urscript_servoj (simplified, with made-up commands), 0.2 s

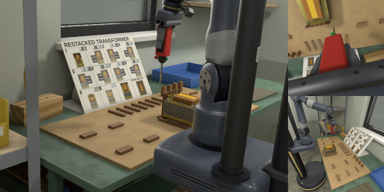R joints 31 10 93 7 69 -41, 403 -174 1178, 17 3 -98, -14 99 1, 42. Torso joints 585. Base. Camera -398 908 1375, 60 -75 -28, -77 -64 6
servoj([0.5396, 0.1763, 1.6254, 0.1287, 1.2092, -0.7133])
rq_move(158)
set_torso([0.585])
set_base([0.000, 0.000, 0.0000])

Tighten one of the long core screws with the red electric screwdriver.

servoj([0.6081, 0.1897, 1.6777, 0.1351, 1.1549, -0.7908])
rq_move(181)
